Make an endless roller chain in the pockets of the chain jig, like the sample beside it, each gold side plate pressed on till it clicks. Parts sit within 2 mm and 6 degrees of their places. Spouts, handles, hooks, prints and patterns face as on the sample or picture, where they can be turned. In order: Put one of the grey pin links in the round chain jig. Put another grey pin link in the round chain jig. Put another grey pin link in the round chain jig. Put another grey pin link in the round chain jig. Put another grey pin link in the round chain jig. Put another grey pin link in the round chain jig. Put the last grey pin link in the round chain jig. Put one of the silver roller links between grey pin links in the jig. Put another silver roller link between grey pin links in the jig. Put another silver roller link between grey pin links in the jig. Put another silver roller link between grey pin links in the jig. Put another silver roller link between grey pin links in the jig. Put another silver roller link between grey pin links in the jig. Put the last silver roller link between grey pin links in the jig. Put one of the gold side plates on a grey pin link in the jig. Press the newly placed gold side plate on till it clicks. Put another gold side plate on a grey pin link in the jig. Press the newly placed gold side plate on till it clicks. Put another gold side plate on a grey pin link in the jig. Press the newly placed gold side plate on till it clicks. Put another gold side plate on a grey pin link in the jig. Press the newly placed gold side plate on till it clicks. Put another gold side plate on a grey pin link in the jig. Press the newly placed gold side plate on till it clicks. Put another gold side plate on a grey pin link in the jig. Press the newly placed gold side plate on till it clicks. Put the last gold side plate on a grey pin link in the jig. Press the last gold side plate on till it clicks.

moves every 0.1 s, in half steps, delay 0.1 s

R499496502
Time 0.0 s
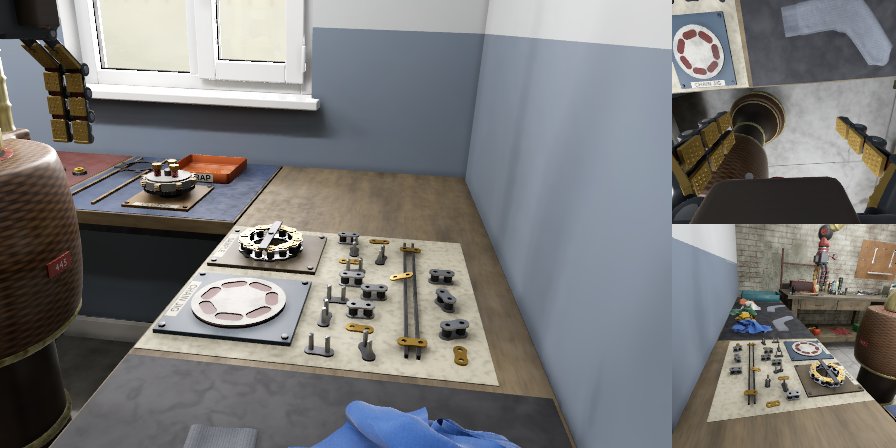C522 R423538378500600500486500401132e360410438

B503500500
B511500500
R499498502 B521500500
R504500502 B527501500
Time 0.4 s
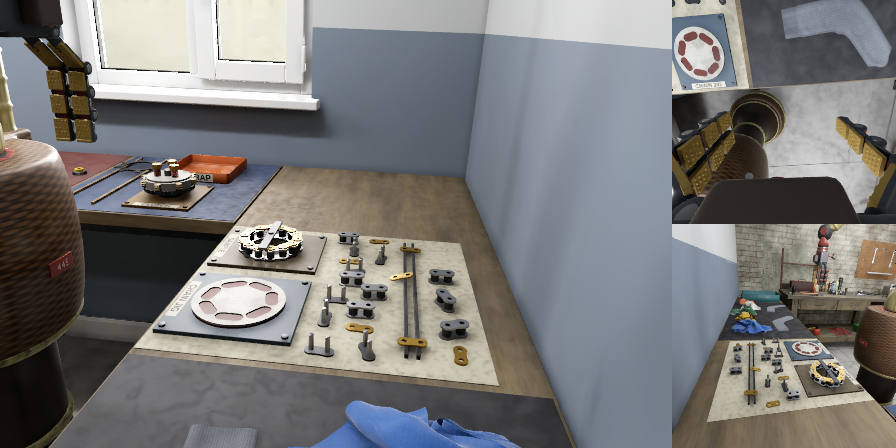C522 R425537377500600500486500401132e362410437

B527501500
B521501500
hold
hold
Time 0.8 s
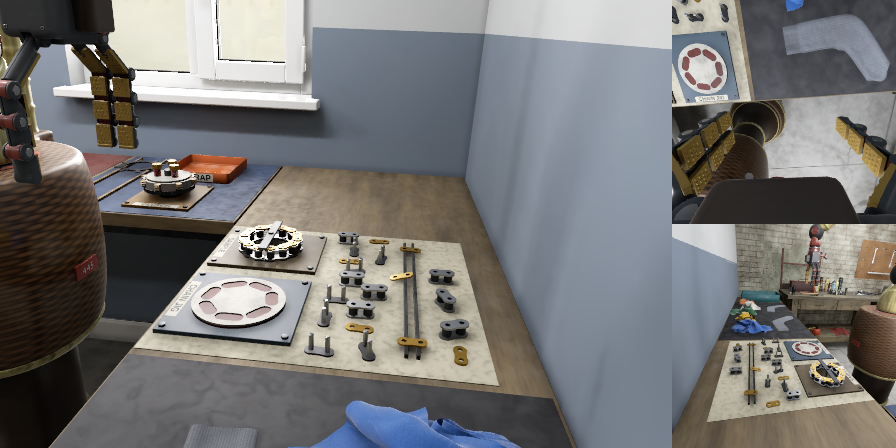C522 R437538376499600500486500401132e373410436

hold
hold
hold
hold
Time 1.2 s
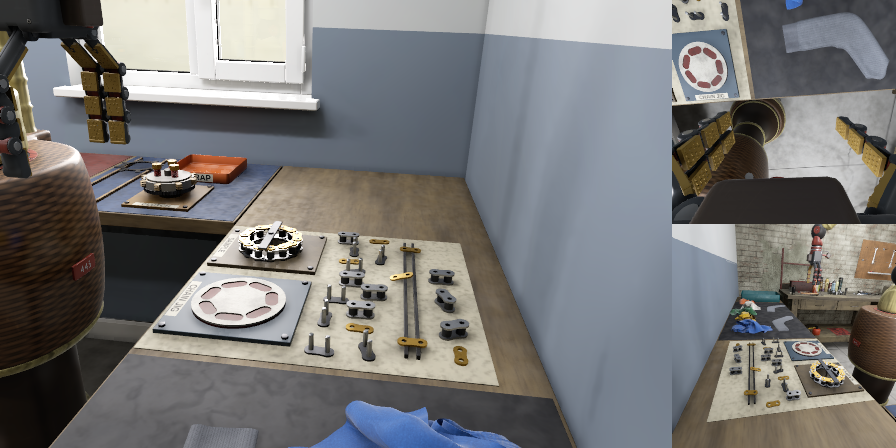C522 R434537376500600500486500401132e372410436

hold
hold
hold
R496500503
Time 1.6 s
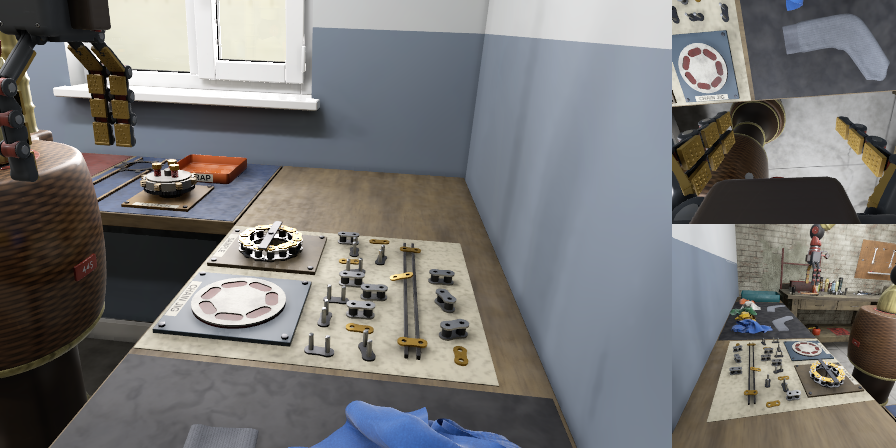C522 R435538376499600500486500401132e373410436

R501514503e506518496
R501532503e506536496
R499546502e506548496
R497550501e507548494
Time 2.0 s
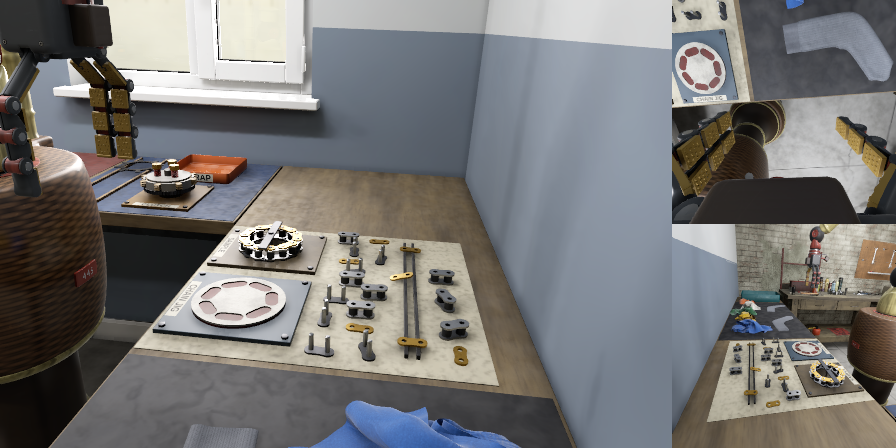C522 R435543376499600500486500401132e373413436

R496544503e504546495
R496542503e504544497
R499536502e503544499
R499536502e503544499
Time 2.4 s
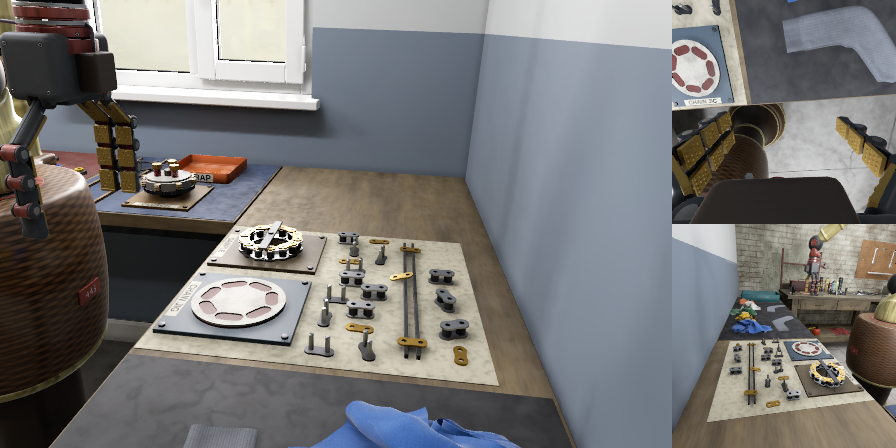C522 R435553376499600500486500401132e373423435

R499526502e499542502
hold
hold
hold
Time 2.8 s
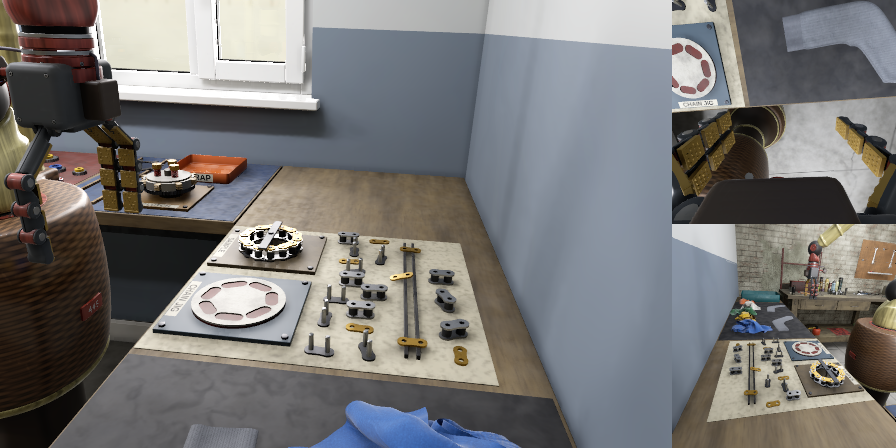C522 R435558376499600500486500401132e373430436

hold
hold
R497500501500500500460
R498502504500500500460
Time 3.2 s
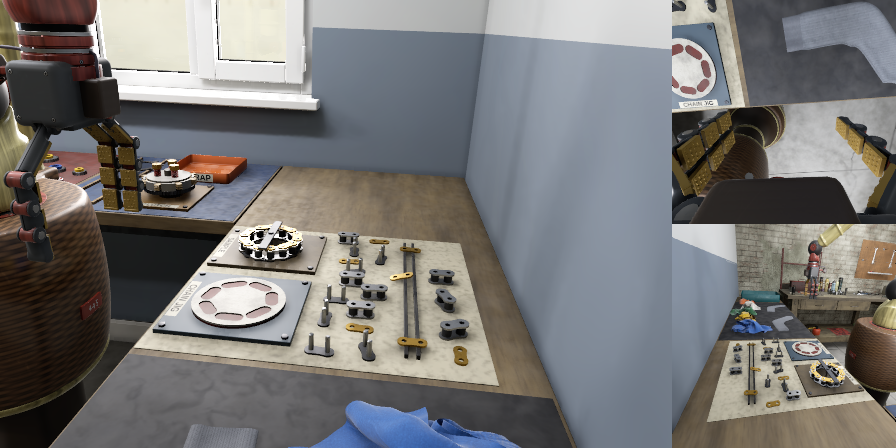C522 R435558376499600500486500401132e373430436

R502512505500500500460
R511522510
R534534518500502500460
R557544529500502500460
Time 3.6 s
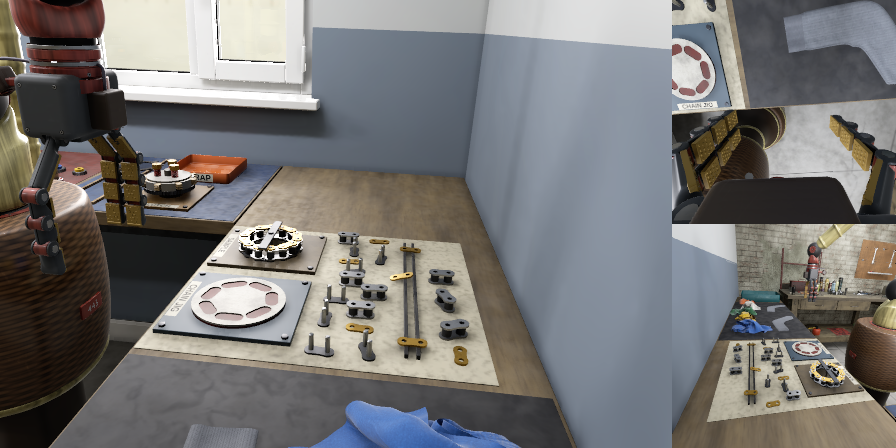C522 R437561377499600501486500401116e375431435

R579556544500502500460
R593562551499502497460
R600564556499504497460
R602562555499504497460
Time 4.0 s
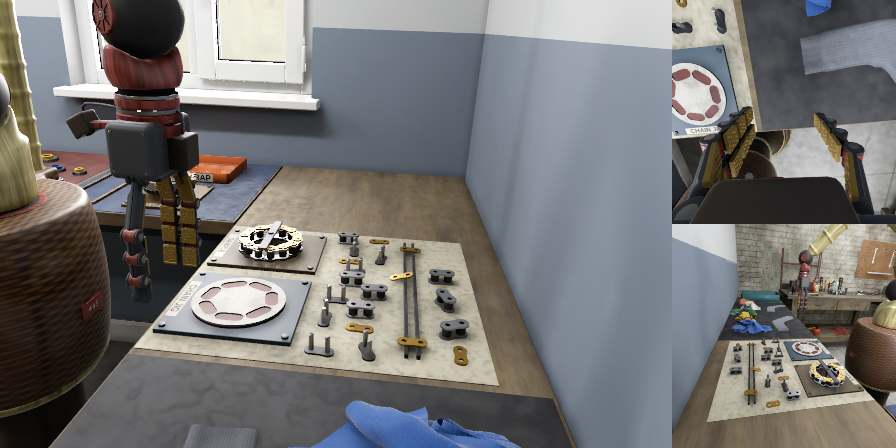C522 R454574386499600500484500401079e387436431

R601564557501502498460
R602564555502502496460
R602564555500502496462
R601562554500502496500
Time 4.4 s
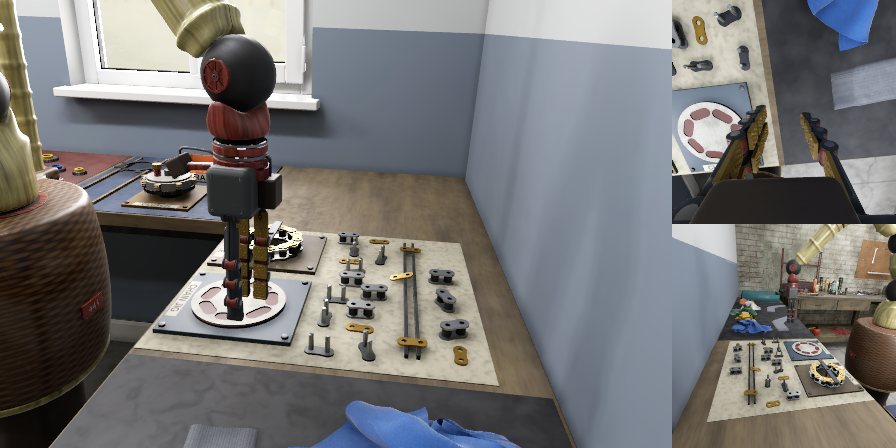C522 R476588397499600500481500402043e405446430

R597558552499502497500
R589550546499504497500
R569538537
R546526524502502496500
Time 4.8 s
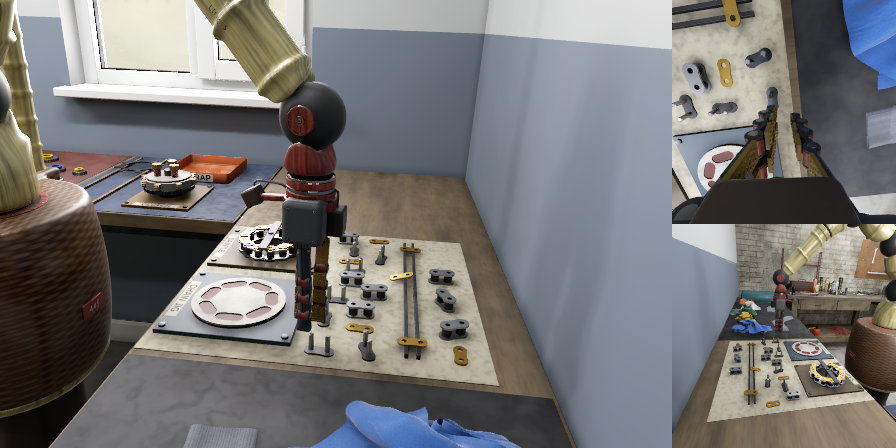C522 R495600407499600499479499402018e421458432

R521514512
R505504503
hold
hold
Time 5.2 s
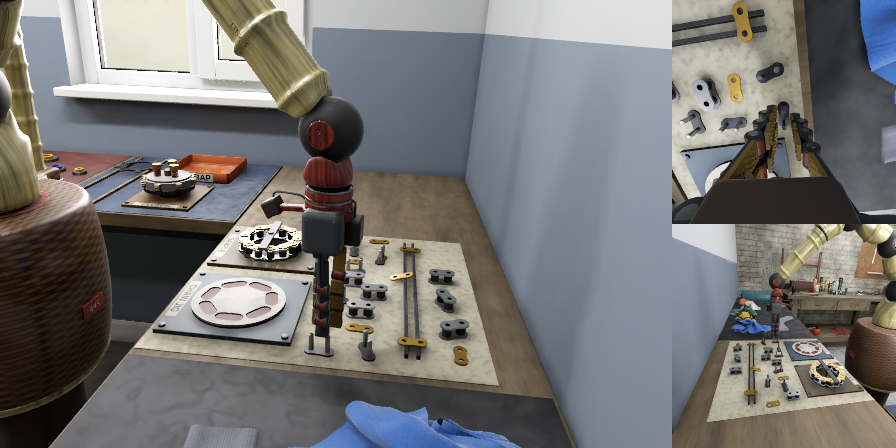C522 R500603409500600500479500402018e426462433

hold
R500498500
hold
R497500501
R497508501
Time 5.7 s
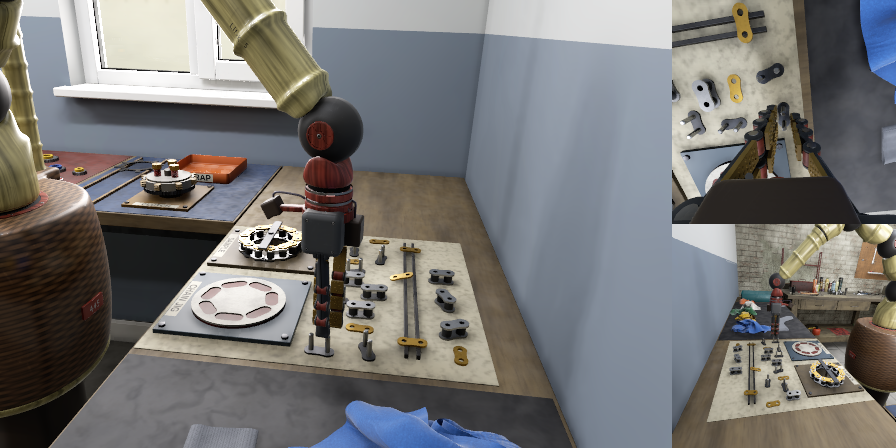C522 R500603409500600500479500402018e426462432

R496520503
R497534501
R497536501500498500500
R497528501
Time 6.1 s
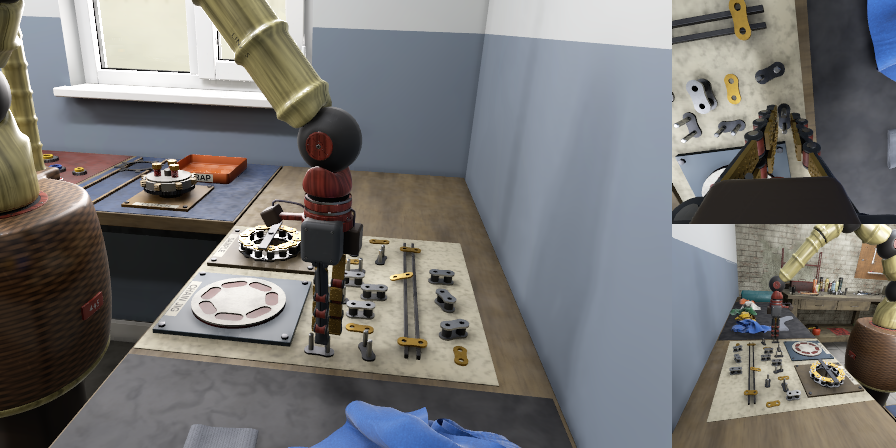C522 R500608410500600500479500402018e428464432

R498512499
R498502499
hold
R497496501498500499482
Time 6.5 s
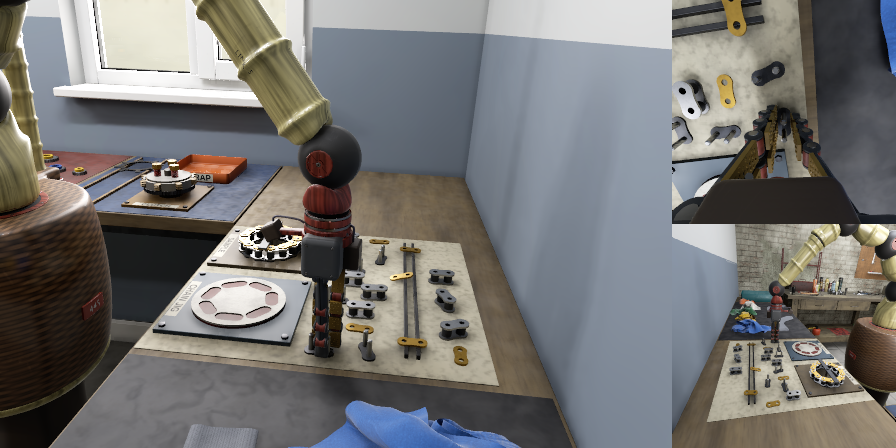C522 R500612409500600500480500402018e430467431

hold
R497496501500500500500
hold
hold
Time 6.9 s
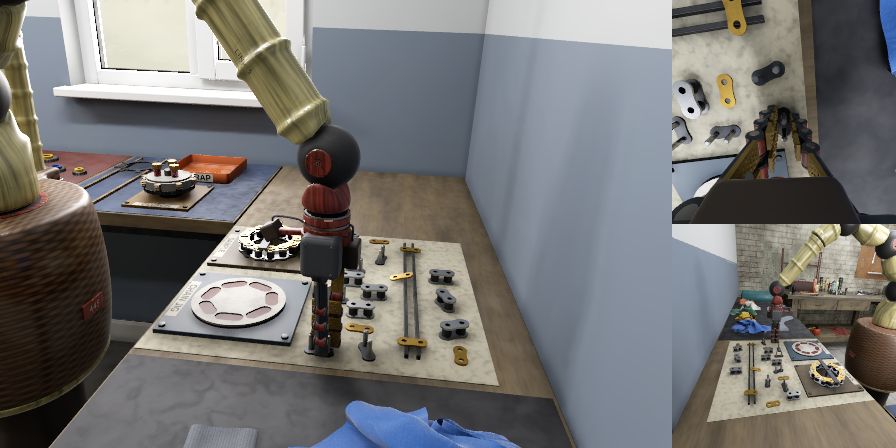C522 R499612410500600500480500402014e430467432

hold
hold
hold
hold
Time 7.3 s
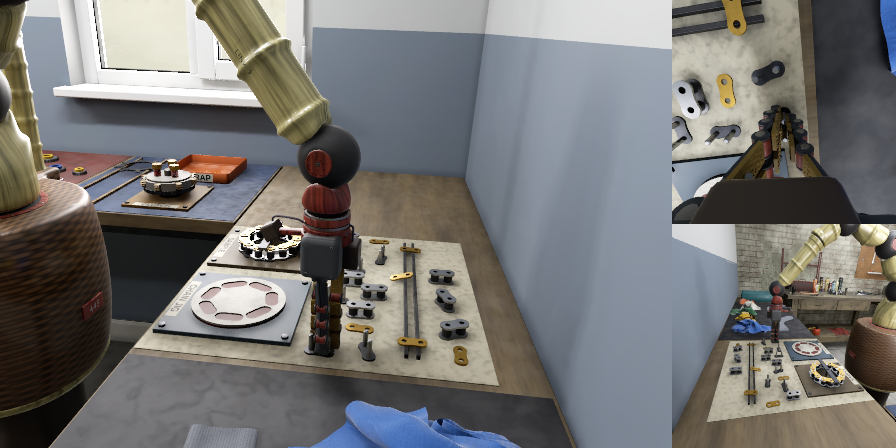C522 R499612409500600500480500402006e430467432

hold
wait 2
R497494501
hold
hold
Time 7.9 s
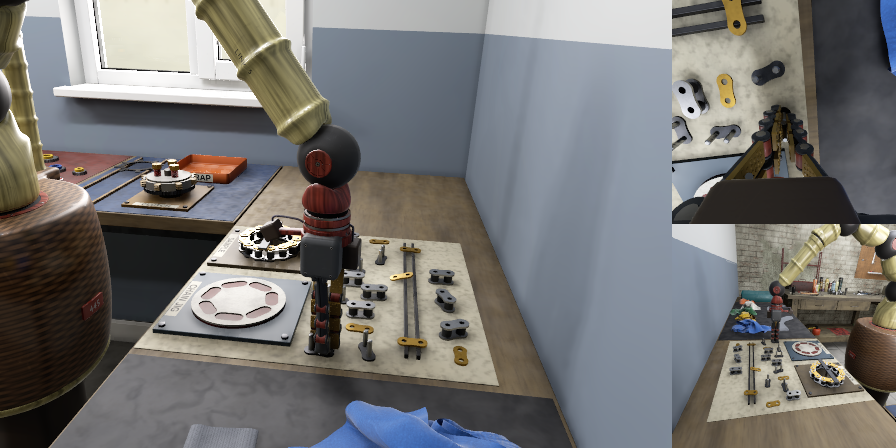C522 R499612410500600500480500402006e430467432

hold
R498490499
R497478501
R492456503
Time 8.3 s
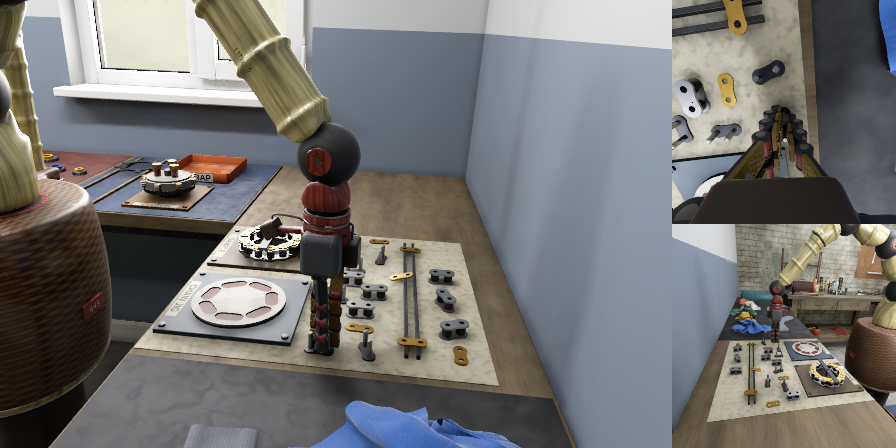C522 R499611409500600500480500402006e429466432

R483438508
R458434518501498503500
R433444530502496505500
R407470542501496507500
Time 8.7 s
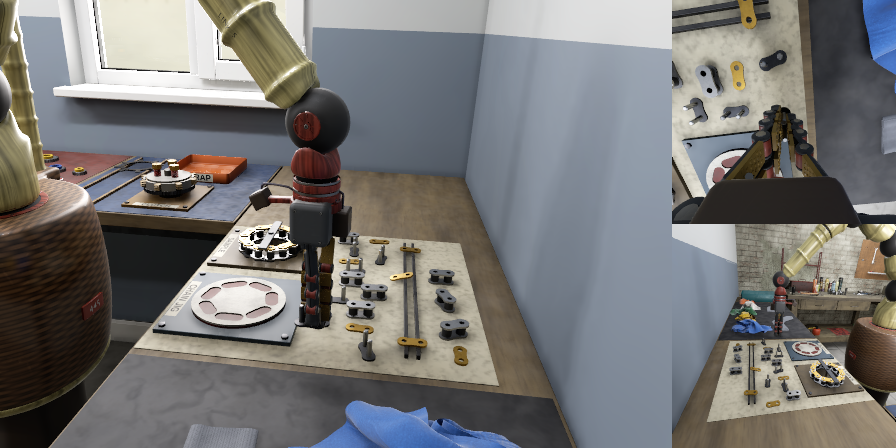C522 R494600412499600500481500402006e423459434

R392494551500496509500
R386518554502496510500
R396528548503496508500
R417532536501496507500
